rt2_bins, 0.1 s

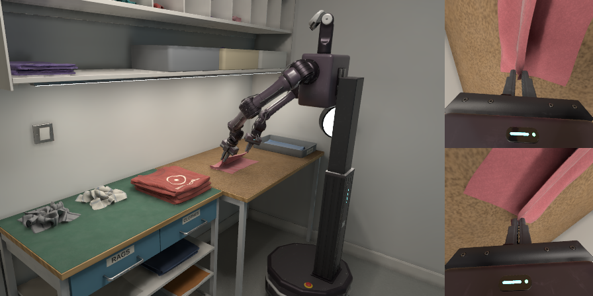R 569 -110 872, 44 0 -90, 63 71 31, 2. L 568 166 872, 44 0 -90, -90 -1 -44, 11. Base. Camera -605 1769 1517, 57 -77 -28, -80 -60 3

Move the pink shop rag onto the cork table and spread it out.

0 123 128 125 128 130 128 252 122 128 125 128 131 128 239 128 128 128
